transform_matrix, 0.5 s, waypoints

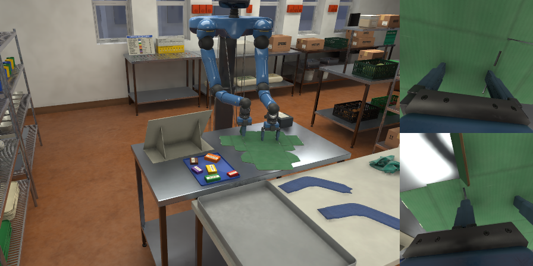R 526 -17 39, 7 0 -100, 11 99 0, 0. L 574 159 15, 0 0 -100, 11 99 0, 93. Base. Camera 2341 -632 927, -89 15 -42, 16 99 2
right matrix: -0.992 0.107 0.071 0.526 0.107 0.994 -0.003 -0.017 -0.071 0.004 -0.997 0.039; gripper: 0.000
left matrix: -0.994 0.110 0.003 0.574 0.110 0.994 0.000 0.159 -0.003 0.001 -1.000 0.015; gripper: 0.093
base: 0.000 0.000 0.000

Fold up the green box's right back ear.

right matrix: -0.960 0.106 0.258 0.608 0.102 0.994 -0.028 -0.119 -0.260 -0.001 -0.966 0.038; gripper: 0.001
left matrix: -0.994 0.108 0.000 0.572 0.108 0.994 0.003 0.159 0.001 0.003 -1.000 0.004; gripper: 0.094
